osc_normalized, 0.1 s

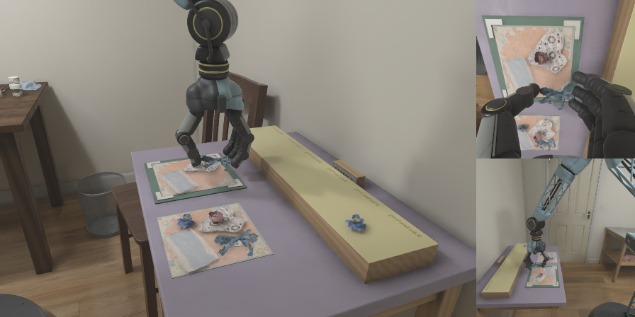R 730 60 62, -1 5 -100, 98 21 0, 61, tips 0 -42 176, 30 39 178, 0 42 178, -30 39 178. Base. Camera 708 -638 373, 10 90 -42, 99 -10 1

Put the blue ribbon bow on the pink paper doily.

[-0.016, 0.015, -0.036, 0.000, 0.002, -0.005, 0.39, 0.000, 0.000, 0.000, 0.000, 0.000, 0.000, 0.000, 0.000, 0.000, 0.000, 0.000, 0.000, 0.000, 0.000, 0.000]
